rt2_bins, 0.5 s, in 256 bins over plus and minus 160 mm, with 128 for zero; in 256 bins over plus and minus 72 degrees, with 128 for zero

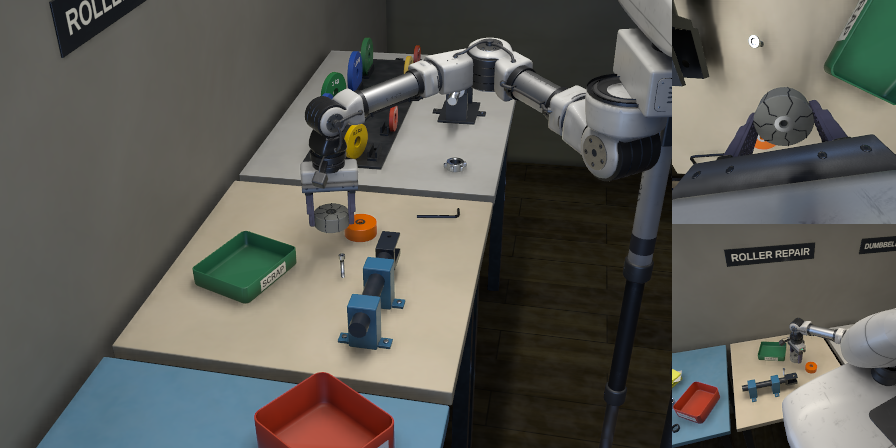R 753 -153 85, 0 0 -100, 100 6 0, 69. Base. Camera 674 1361 984, 4 -86 -52, -100 -2 -5

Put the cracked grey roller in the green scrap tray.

0 179 150 128 128 128 164 119 128 128 128
